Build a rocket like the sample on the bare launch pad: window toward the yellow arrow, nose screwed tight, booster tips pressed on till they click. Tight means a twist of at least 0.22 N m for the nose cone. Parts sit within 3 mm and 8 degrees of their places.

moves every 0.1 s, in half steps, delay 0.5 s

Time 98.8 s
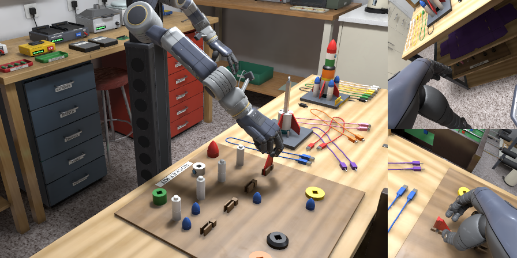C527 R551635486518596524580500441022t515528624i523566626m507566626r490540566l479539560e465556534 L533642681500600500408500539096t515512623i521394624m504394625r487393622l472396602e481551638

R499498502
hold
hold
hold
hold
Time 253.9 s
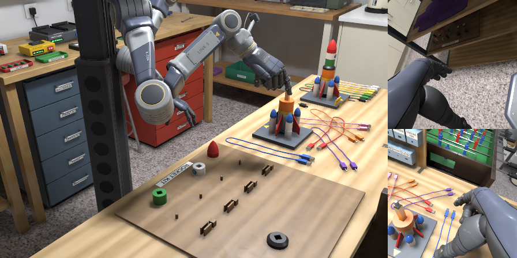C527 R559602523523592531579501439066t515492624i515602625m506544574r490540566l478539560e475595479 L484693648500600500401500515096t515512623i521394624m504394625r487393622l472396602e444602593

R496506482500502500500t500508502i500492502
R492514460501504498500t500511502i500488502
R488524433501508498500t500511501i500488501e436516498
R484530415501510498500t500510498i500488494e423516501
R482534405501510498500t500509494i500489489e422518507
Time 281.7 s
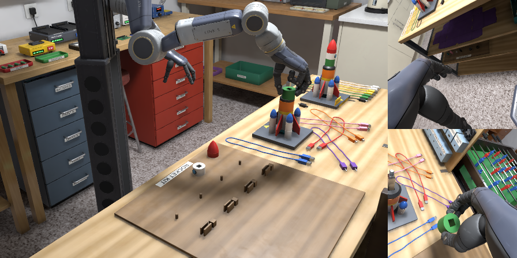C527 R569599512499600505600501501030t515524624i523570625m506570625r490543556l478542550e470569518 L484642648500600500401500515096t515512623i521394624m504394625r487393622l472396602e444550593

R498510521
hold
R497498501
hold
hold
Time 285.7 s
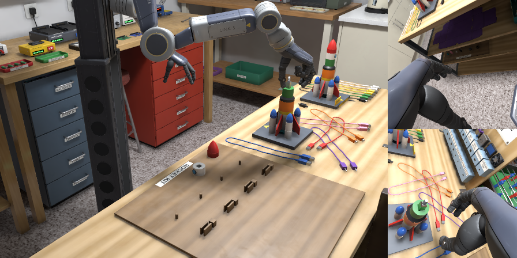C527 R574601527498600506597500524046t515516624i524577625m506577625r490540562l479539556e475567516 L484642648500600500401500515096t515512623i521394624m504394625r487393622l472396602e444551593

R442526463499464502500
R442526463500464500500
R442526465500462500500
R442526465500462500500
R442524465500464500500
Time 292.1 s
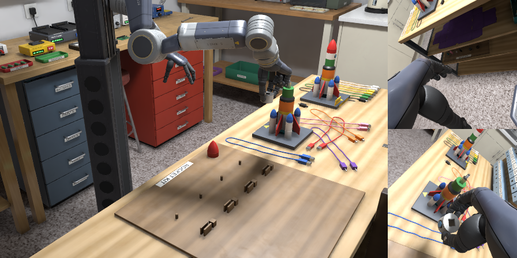C527 R556605519496600503567500574030t515525624i524570625m506569625r490542555l478542551e469568513 L484642648500600500401500515096t515512623i521394624m504394625r487393622l472396602e444550593

R537484542501526498500
R514506534501514498500
R501510521
hold
hold
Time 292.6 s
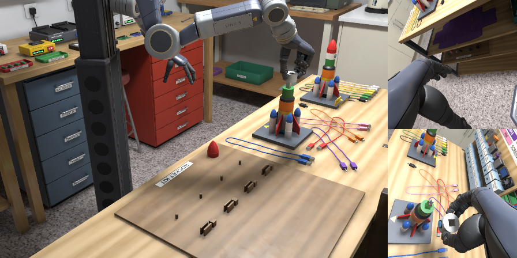C527 R575594532497600504589501546030t515525624i524570625m506569625r490542555l478542551e480565512 L484642648500600500401500515096t515512623i521394624m504394625r487393622l472396602e444551593

hold
hold
R492502520498500499500
R485506537
R484510539
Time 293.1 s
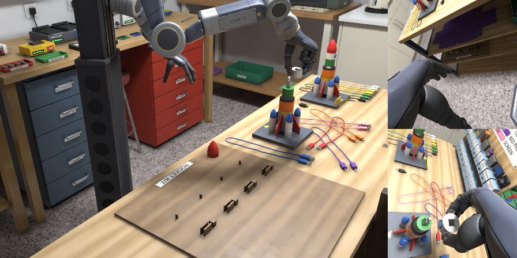C527 R579594537498600505593500537030t515525624i524570625m506569625r490542555l478542551e483564514 L484642648500600500401500515096t515512623i521394624m504394625r487393622l472396602e444551593

R486516531
R491522518
R495524504
R498522499
R498520499
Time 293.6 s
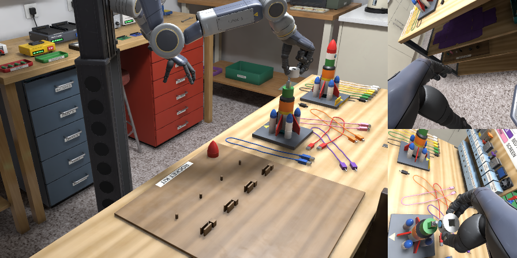C527 R577595542499600504593500537030t515525624i524570625m506569625r490542555l478542551e482565515 L484642648500600500401500515096t515512623i521394624m504394625r487393622l472396602e444551593

R497520501
R497520501498500499500
R499518502
R499516502
hold
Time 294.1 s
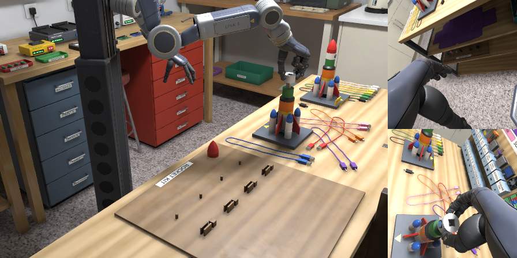C527 R576601545498600504593500537030t515525624i524570625m506569625r490542555l478542551e480566517 L484642648500600500401500515096t515512623i521394624m504394625r487393622l472396602e444551593

hold
hold
hold
hold
Rt500505499i500498499m500497499
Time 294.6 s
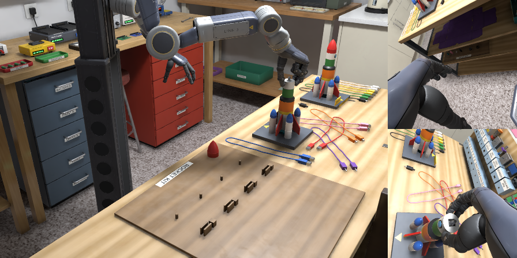C527 R576606545499600504593500537030t515525624i524569625m506569625r490542555l478542551e478567518 L484642648500600500401500515096t515512623i521394624m504394625r487393622l472396602e444551593

Rt501500500i500499500m500499500
Rt500499500i500502500m500502500
R498498499t500498500i500503500m500503500
R501480494t500497500i500504500m500504500
R506460485t500494500i500506500m500506500r500499502l500499501
R516448456m500505500r500498506l500500503
R520448431500496500500r500499505l500499503
R499468428500484500500r500499503l501498506
R471492435500474500500r500500502
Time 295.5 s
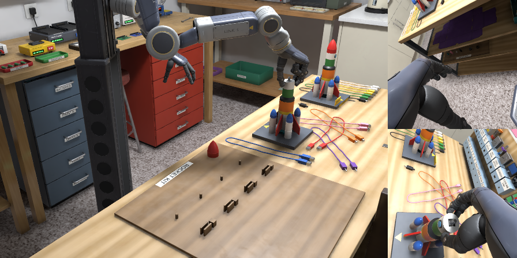C527 R576606545498600504593500537034t515522624i524572625m506571625r490542555l478542551e478567518 L484642648500600500401500515096t515512623i521394624m504394625r487393622l472396602e444551593

R445516453500466500500r500500502l500500503
R432530471498462499500r500500502l500500502e459510492
R430536479498462499500r500500502
R431536477500462500500r500500502
R431536477500462500500r500500502l501500501
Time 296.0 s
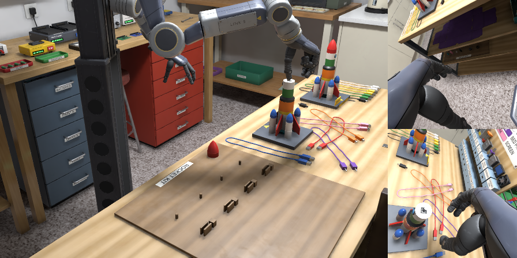C527 R578596530499600503590500544045t515517624i524577625m506577625r490541561l478540556e482564513 L484642648500600500401500515096t515512623i521394624m504394625r487393622l472396602e444551593

R431536477498462499500r500500502
R431536477498462499500
R431536477499462502500
R431536477499462502500
R431538477500462500500
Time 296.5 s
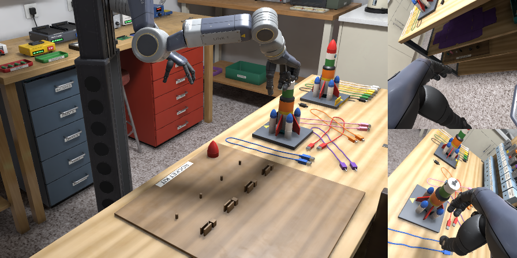C527 R560604522499600502569499572045t515517624i524577625m506577625r490541564l478539559e472567512 L484642648500600500401500515096t515512623i521394624m504394625r487393622l472396602e444550593

R431536477498462499500
R431536477498462499500
R431536477500462500500
R430538479500464500500
R431542480500464500500
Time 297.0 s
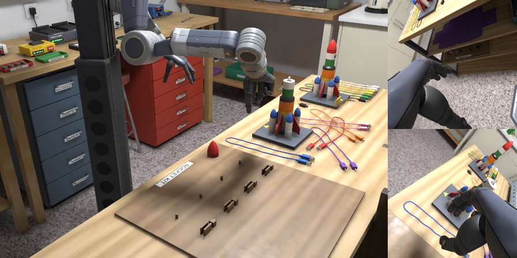C527 R541614516499600501539500592045t515517624i524577625m506577625r490540566l479539560e465569514 L484642648500600500401500515096t515512623i521394624m504394625r487393622l472396602e444550593

R438544486498466499500
R456544497498476499500
R477538509500488500500
R492522507
hold
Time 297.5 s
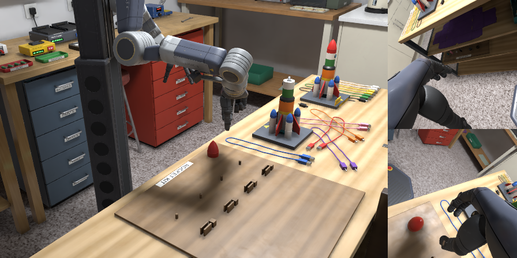C527 R523625510500600500506500600045t515517624i524577625m506577625r490540566l479539560e459570517 L484642648500600500401500515096t515512623i521394624m504394625r487393622l472396602e444550593

hold
hold
hold
R498516508
R497536514
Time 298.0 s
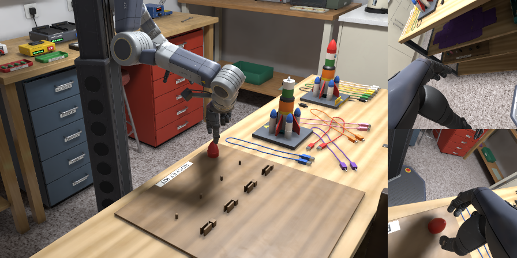C527 R515634509501600500490500600045t515517624i524577625m506577625r490540566l479539560e457571519 L484642648500600500401500515096t515512623i521394624m504394625r487393622l472396602e444550593

R498552512
R499556506
R499546502
R497532501
R497516501
hold
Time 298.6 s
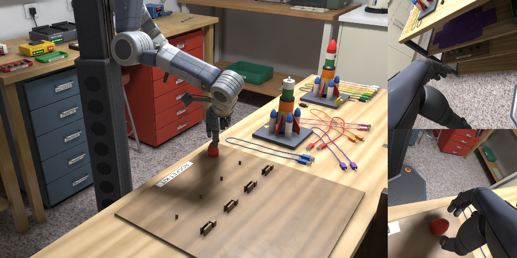C527 R515641511500600501491499600045t515517624i524577625m506577625r490540566l479539560e458571519 L484642648500600500401500515096t515512623i521394624m504394625r487393622l472396602e444550593

hold
hold
hold
R499500502t500508500i500492500m500492500
Rt500512500i500488500m500488500
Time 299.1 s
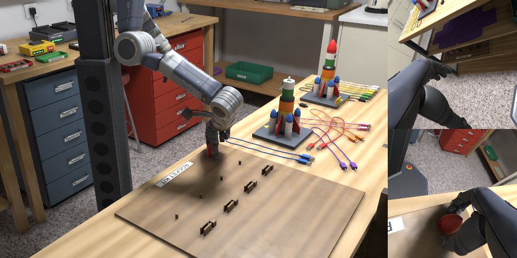C527 R515649511500600500491500600045t515517624i524577625m506577625r490540566l479539560e459570517 L484642648500600500401500515096t515512623i521394624m504394625r487393622l472396602e444550593

Rt500511500i500489500m500489500
Rt500503499i500499499m500499499l500500499
Rt501508498i499498499m500499498r500500498l500500498
Rt502514496i499496498m500496497r500500497l501500497
hold
R499496502i499493498m499494498r500500497l501500497
R499478502t501512498i499492499r500500497
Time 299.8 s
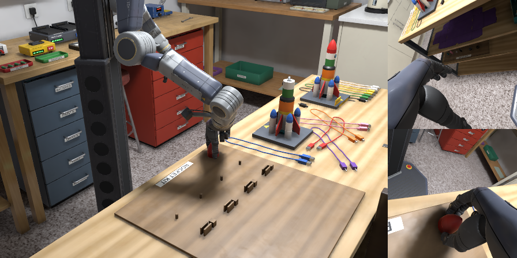C527 R515649511500600500491500600030t515523625i524569626m507568626r490540566l479539560e459570517 L484642648500600500401500515096t515512623i521394624m504394625r487393622l472396602e444550593

R501456503l500500498e488502505
R514434507m500494499r500500497l500500498e494500499
R534420513500498500500e506498489
R552422521499496502500t500513497r500501497l500501498
R568430526499494502500
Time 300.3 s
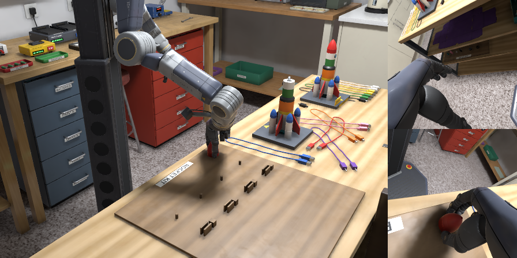C527 R515649511500600500490500600029t516526624i524570625m506569624r490540562l479539556e459570517 L484642648500600500401500515096t515512623i521394624m504394625r487393622l472396602e444550593

R576432528500494500500
R576432528501494498500r500501499l500501499
R576434528501496498500
R574434527500496500500
R573432529500494500500r500501499l500501499
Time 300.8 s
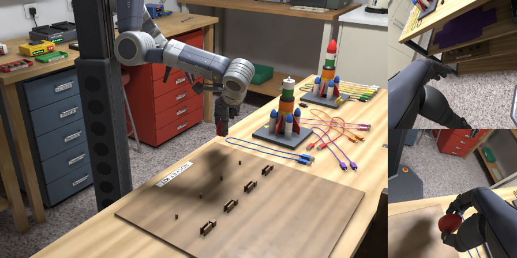C527 R524630514500600500489500599028t515525624i524569625m506568625r490541558l479540553e460570516 L484642648500600500401500515096t515512623i521394624m504394625r487393622l472396602e444551593

R573432529501494498500
R576434528501496498500
R575436530501496498500
R575442537500494500500
R575450546500492500500
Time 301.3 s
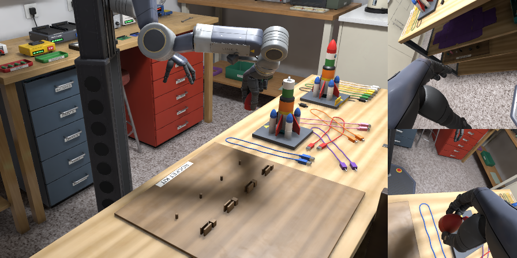C527 R545612521500600500483500599028t514525624i524569625m506568625r490542557l478541552e477563506 L484642648500600500401500515096t515512623i521394624m504394625r487393622l472396602e444550593

R576464558501488498500
R572478565501488498500
R559490560499490497500
R546496551499490497500
R538500544501492498500
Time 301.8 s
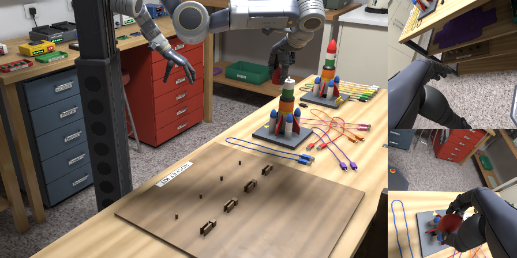C527 R566596530499600500478500598028t514525624i524569625m506568625r490542556l478542551e498551504 L484642648500600500401500515096t515512623i521394624m504394625r487393622l472396602e444550593

R519508533501494498500
R500520518498496499500
R492518503
R494506499
hold
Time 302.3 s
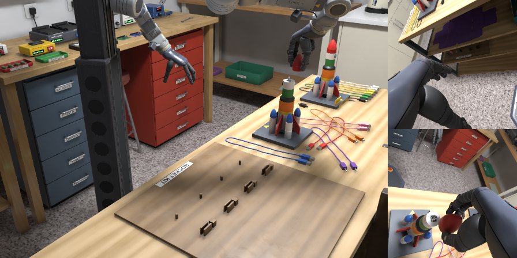C527 R584592546500600501467499594028t514525624i524569625m506568625r490542556l478542551e522530520 L484642648500600500401500515096t515512623i521394624m504394625r487393622l472396602e444550593

hold
hold
hold
hold
hold
